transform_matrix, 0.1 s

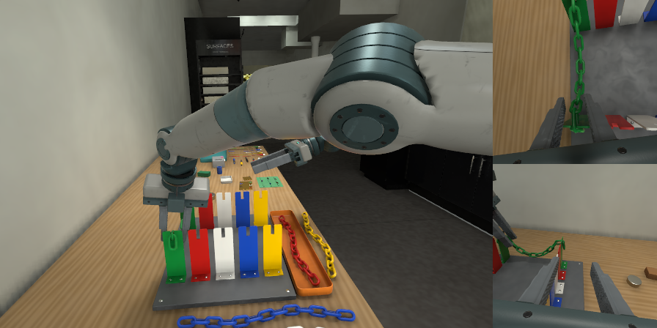R 935 65 195, 62 72 -32, 74 -67 -5, 56. L 903 390 106, 40 -8 -91, -56 -81 -17, 34. Camera 366 682 437, 68 -69 -27, -72 -70 -3
right matrix: 0.252 0.744 0.618 0.935 0.206 -0.666 0.717 0.065 0.946 -0.053 -0.321 0.195; gripper: 0.056
left matrix: 0.728 -0.560 0.395 0.903 -0.578 -0.812 -0.085 0.390 0.369 -0.167 -0.915 0.106; gripper: 0.034

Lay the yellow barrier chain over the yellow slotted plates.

right matrix: 0.252 0.744 0.618 0.935 0.206 -0.666 0.717 0.064 0.946 -0.053 -0.321 0.195
left matrix: 0.728 -0.560 0.394 0.902 -0.578 -0.812 -0.086 0.390 0.368 -0.166 -0.915 0.107
